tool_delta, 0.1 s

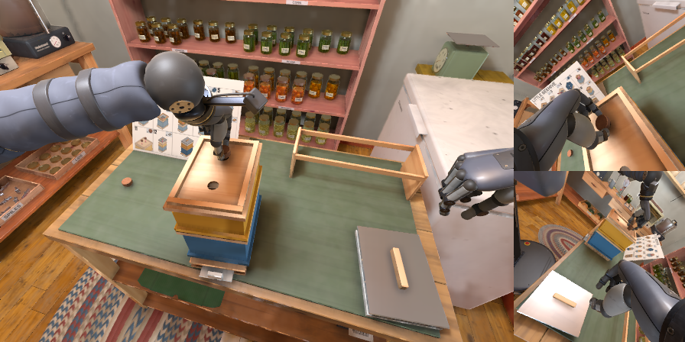R 353 347 235, 0 100 0, -98 0 20, 9, tips 15 30 125, 15 65 125, 6 43 74, -10 40 66, -21 39 60. L -73 334 390, -1 100 0, -16 -1 -99, 15, tips 15 -26 124, 15 -68 125, 6 -44 63, -10 -43 56, -22 -42 51. Base. Camera 1419, 0 72 69, 100 0 0

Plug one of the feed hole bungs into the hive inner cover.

R500500500500500500499t500500500i500500500m500500500r500500500l500500500 L500501509500500500485t501487496i502514496m500500500r500500500l500500500
